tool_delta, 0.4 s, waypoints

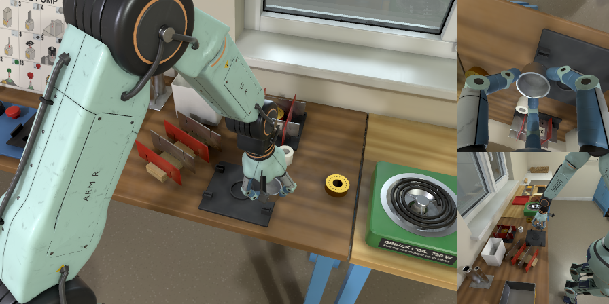R 82 730 572, 20 97 12, -82 10 56, 44, tips 0 -29 147, 27 15 146, -26 16 146. Base. Camera 1624, -1 73 68, 100 2 0

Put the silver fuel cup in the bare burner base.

R506566508509510522485t500514495i484490493m516489493 B500500500
